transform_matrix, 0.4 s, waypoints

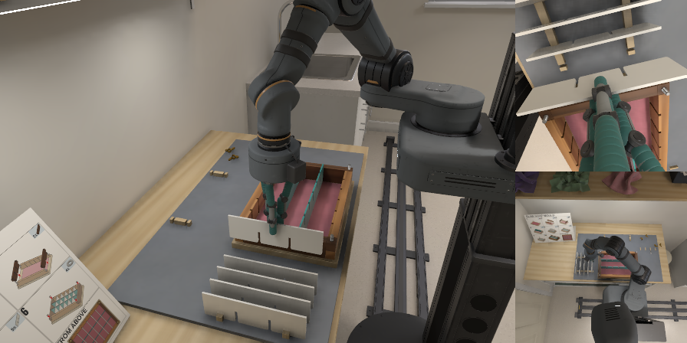R 395 296 145, 1 0 -100, 86 50 1, 8. Base. Camera 206 933 671, 29 -82 -50, -95 -31 -3
matrix: -0.502 0.865 0.006 0.395 0.865 0.502 0.003 0.296 0.000 0.007 -1.000 0.145; gripper: 0.008
base: 0.000 0.000 0.000

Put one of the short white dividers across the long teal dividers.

matrix: -0.501 0.865 0.001 0.392 0.865 0.501 -0.005 0.206 -0.005 -0.001 -1.000 0.168; gripper: 0.000
